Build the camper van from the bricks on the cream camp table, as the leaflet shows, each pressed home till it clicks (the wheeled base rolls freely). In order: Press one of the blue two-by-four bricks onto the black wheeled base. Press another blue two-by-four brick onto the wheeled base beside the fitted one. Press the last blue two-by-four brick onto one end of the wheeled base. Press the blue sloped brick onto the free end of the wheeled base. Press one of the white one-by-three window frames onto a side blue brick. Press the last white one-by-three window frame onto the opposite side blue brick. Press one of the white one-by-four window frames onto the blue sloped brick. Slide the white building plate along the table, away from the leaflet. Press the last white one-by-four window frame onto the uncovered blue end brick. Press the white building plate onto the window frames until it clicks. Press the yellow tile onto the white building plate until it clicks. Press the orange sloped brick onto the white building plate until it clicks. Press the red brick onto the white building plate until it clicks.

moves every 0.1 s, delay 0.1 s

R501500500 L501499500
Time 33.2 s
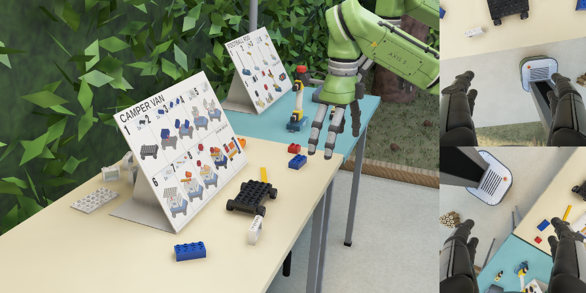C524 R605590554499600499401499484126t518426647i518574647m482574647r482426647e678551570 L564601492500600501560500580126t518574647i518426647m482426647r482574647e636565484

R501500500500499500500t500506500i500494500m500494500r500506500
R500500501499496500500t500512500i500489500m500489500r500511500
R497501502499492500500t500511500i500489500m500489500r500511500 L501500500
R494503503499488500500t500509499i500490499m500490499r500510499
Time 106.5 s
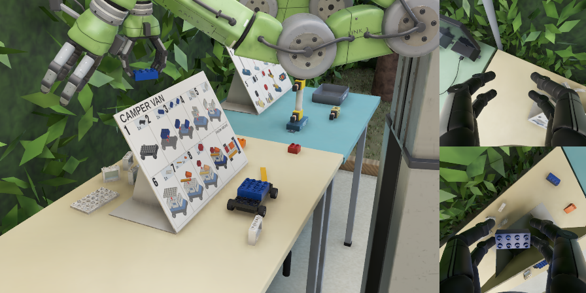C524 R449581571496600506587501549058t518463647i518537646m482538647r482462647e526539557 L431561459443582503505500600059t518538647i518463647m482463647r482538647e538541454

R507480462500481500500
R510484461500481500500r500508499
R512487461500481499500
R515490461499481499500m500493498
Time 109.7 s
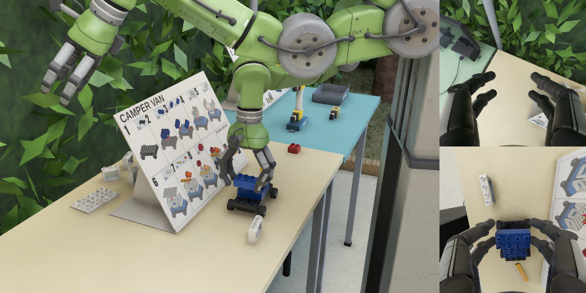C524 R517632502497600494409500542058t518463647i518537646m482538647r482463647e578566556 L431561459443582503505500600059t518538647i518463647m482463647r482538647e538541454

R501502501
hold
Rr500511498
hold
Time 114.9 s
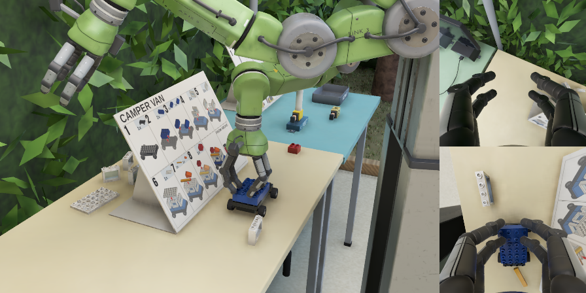C524 R517636502497600494409500540022t518481646i518520646m482519646r482481646e577567556 L431561459443582503505500600059t518538647i518463647m482463647r482538647e538541454

Ri500497501r500502501
Rt500503499i500495499m500495499r500505499
Rt500501500i500499500m500499500r500501500
R501500500m500501500
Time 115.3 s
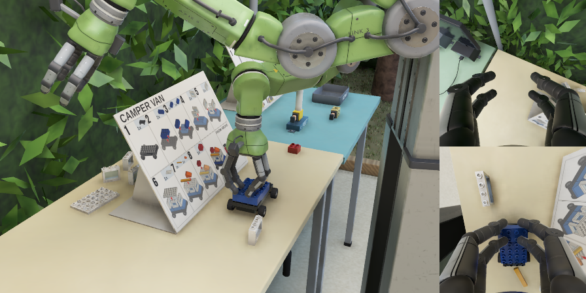C524 R517636502497600494409500540015t518485646i518515646m482515646r482485646e577567556 L431561459443582503505500600059t518538647i518463647m482463647r482538647e538541454

R501503500t500499501i500501501
R501506500
R501508500
R502508501
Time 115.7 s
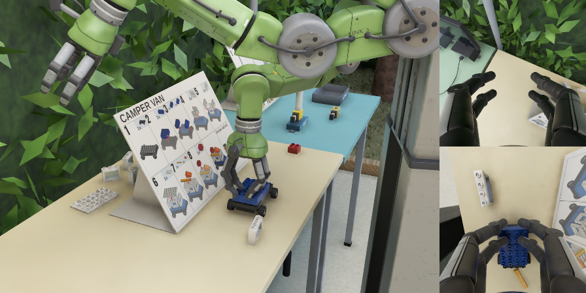C524 R517638502497600494409500540016t518484647i518517647m482516646r482484646e577567555 L431561459443582503505500600059t518538647i518463647m482463647r482538647e538541454

R503508502
R504511503m500501501
R504513504499500499500
R504514504r500498503
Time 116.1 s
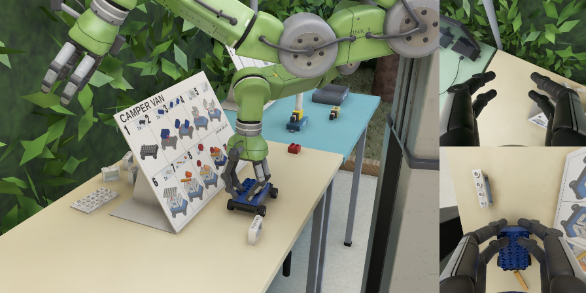C524 R517639502497600494409500540016t518484647i518516647m482515645r482486645e577567555 L432561459443582503505500600059t518538647i518463647m482463647r482538647e538541454

R504513504m500502503
R504512504r500497503
R503509503m500503504
R502506502r500496504
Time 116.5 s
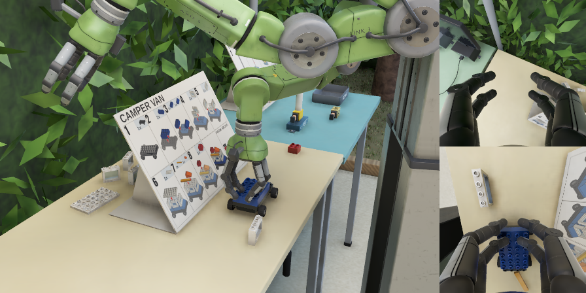C524 R517639502497600494409500541016t518484647i518516647m482515645r482486645e577568555 L432561459443582503505500600059t518538647i518463647m482463647r482538647e538541454

R502503501500500500500
R502500501m500504503r500496503
R501497500m500505502r500495502
R501494500
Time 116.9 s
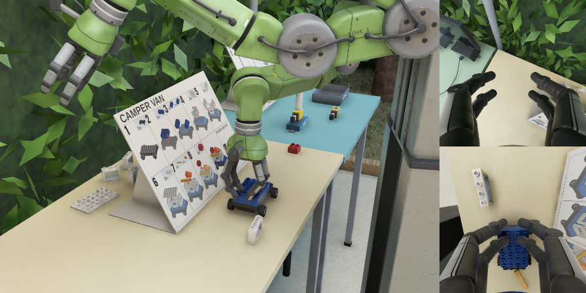C524 R517638502498600495409500541016t518484647i518516647m482515648r482485648e577567555 L431561459443582503505500600059t518538647i518463647m482463647r482538647e538541454

R501494500
Rm500499499r500501499
Rm500498498r500502498
Rm500498498
R501499500r500501499
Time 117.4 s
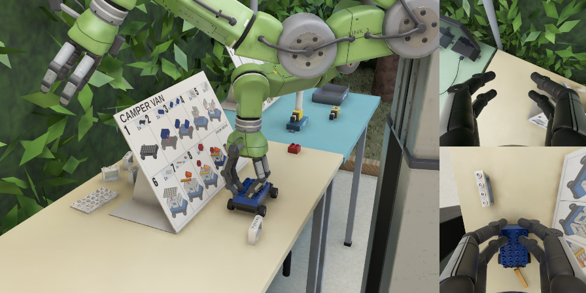C524 R517637502498600494409500541016t518484647i518516647m482517647r482483647e577567555 L431561459443582503505500600059t518538647i518463647m482463647r482538647e537541454

R501494501500501500500
R500486502500503501500t500498500i500502500m500502500r500498500
R497476507500508501500t500492500i500507500m500508500r500492500
R494467513500513500500t500487500i500513500m500513500r500487500
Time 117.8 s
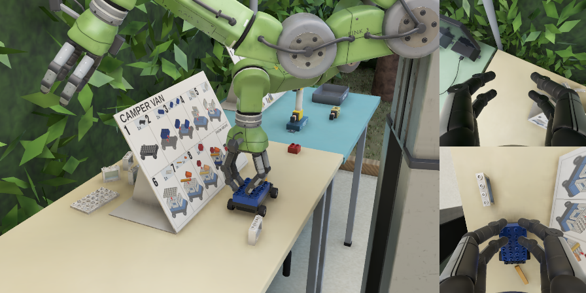C524 R516633503497600494410500544019t518483647i518517647m482517646r482483647e577566556 L431561459443582503505500600059t518538647i518463647m482463647r482538647e538541454

R491463521499516500500t500484500i500517500m500517500r500483500
R488461526499518501500t500483500i500518500m500518500r500482500
R486462529500519501500t500483500i500518500m500518500r500482500
R483464531501519501500
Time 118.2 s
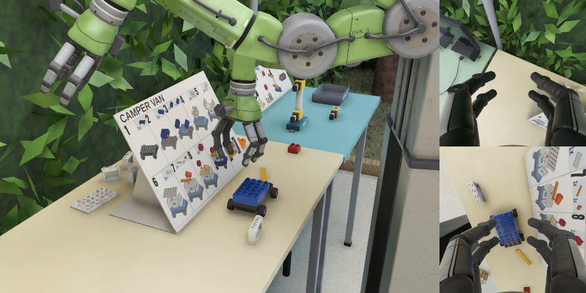C524 R512616512494600493424500565058t518463647i518536647m482536647r482464647e581563557 L431561459443582503505500600059t518538647i518463647m482463647r482538647e538541454

R482466532501520501500
R481467533500519501500m500503500
R480468533500519501500
R480470534501519501500
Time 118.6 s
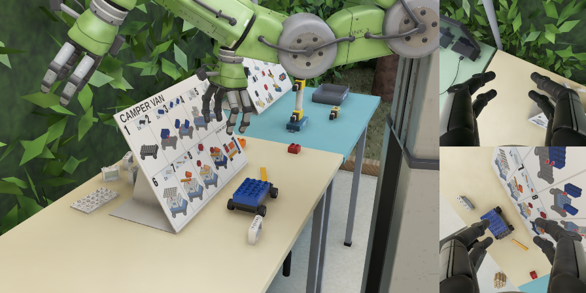C524 R503602526491599494445500584075t518454647i518546647m482546647r482454647e581558554 L431561459443582503505500600059t518538647i518463647m482463647r482538647e538541454

R479472534501519501500
R478473535500519501500
R478474535500519502500
R478476535500519502500
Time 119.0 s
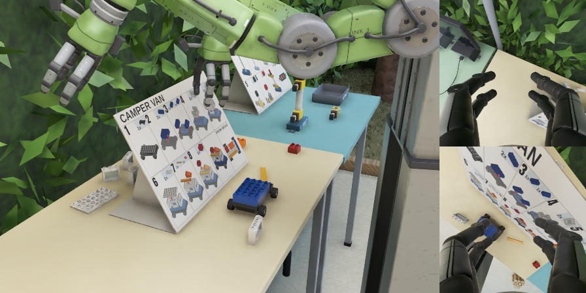C524 R494590541488599496471500596076t518454647i518546647m482546647r482454647e575554551 L431561459443582503505500600059t518538647i518463647m482463647r482538647e538541454

R477478536500519501500
R477481536501519501500
R477483537501519501500
R477485538500519501500
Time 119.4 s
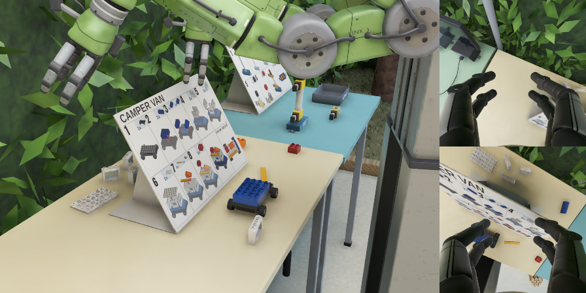C524 R484581557486599500499500600076t518454647i518546647m482546647r482454647e564550551 L431561459443582503505500600059t518538647i518463647m482463647r482538647e538541454

R477489539500519501500
R478493539500519502500
R480498540501519502500
R482503541501519501500
